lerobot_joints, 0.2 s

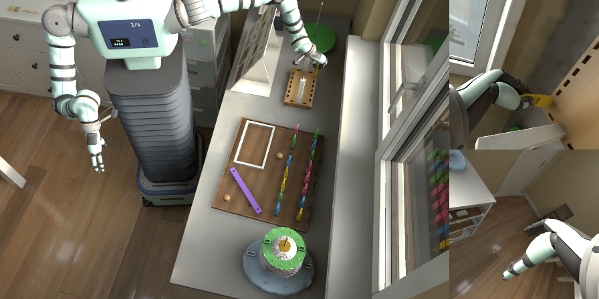R joints 33 14 -24 116 57 -135 87, 455 -100 293, 0 0 -100, 100 0 0, 81, tips 13 -10 103, 18 89 104, 3 90 105. L joints -54 86 -32 74 -6 -24 157, -100 769 104, -28 12 -95, -31 -95 -3, 2, tips 13 -31 104, 18 -46 105, 3 -46 106. Torso joints 367. Base. Camera 1122 331 1405, -52 -1 -85, 3 100 -3
{"right_j1.pos": 33.0, "right_j2.pos": 13.6, "right_j3.pos": -24.4, "right_j4.pos": 116.5, "right_j5.pos": 57.1, "right_j6.pos": -135.2, "right_j7.pos": 87.2, "right_grip.pos": 100, "right_thumb_x.pos": 12.7, "right_thumb_y.pos": -10.3, "right_thumb_z.pos": 103.3, "right_index_x.pos": 17.8, "right_index_y.pos": 89.0, "right_index_z.pos": 104.3, "right_middle_x.pos": 3.4, "right_middle_y.pos": 89.6, "right_middle_z.pos": 105.3, "left_j1.pos": -53.7, "left_j2.pos": 86.1, "left_j3.pos": -32.1, "left_j4.pos": 74.0, "left_j5.pos": -5.9, "left_j6.pos": -23.7, "left_j7.pos": 156.5, "left_grip.pos": 3, "left_thumb_x.pos": 13.2, "left_thumb_y.pos": -31.3, "left_thumb_z.pos": 104.1, "left_index_x.pos": 18.3, "left_index_y.pos": -46.3, "left_index_z.pos": 105.5, "left_middle_x.pos": 3.2, "left_middle_y.pos": -46.3, "left_middle_z.pos": 105.5, "t1.pos": 367.2, "forward.pos": 0.0, "left.pos": 0.0, "turn_left.pos": 0.0}

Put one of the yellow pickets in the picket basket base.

{"right_j1.pos": 33.0, "right_j2.pos": 13.6, "right_j3.pos": -24.4, "right_j4.pos": 116.5, "right_j5.pos": 57.1, "right_j6.pos": -135.2, "right_j7.pos": 87.2, "right_grip.pos": 100, "right_thumb_x.pos": 12.6, "right_thumb_y.pos": -10.3, "right_thumb_z.pos": 103.3, "right_index_x.pos": 17.8, "right_index_y.pos": 89.0, "right_index_z.pos": 104.3, "right_middle_x.pos": 3.4, "right_middle_y.pos": 89.6, "right_middle_z.pos": 105.3, "left_j1.pos": -52.1, "left_j2.pos": 85.1, "left_j3.pos": -32.9, "left_j4.pos": 72.9, "left_j5.pos": -5.6, "left_j6.pos": -23.5, "left_j7.pos": 155.4, "left_grip.pos": 0, "left_thumb_x.pos": 14.7, "left_thumb_y.pos": -41.6, "left_thumb_z.pos": 100.4, "left_index_x.pos": 17.0, "left_index_y.pos": -39.3, "left_index_z.pos": 102.7, "left_middle_x.pos": 3.4, "left_middle_y.pos": -42.4, "left_middle_z.pos": 103.8, "t1.pos": 367.2, "forward.pos": -0.1, "left.pos": 0.1, "turn_left.pos": 0.0}
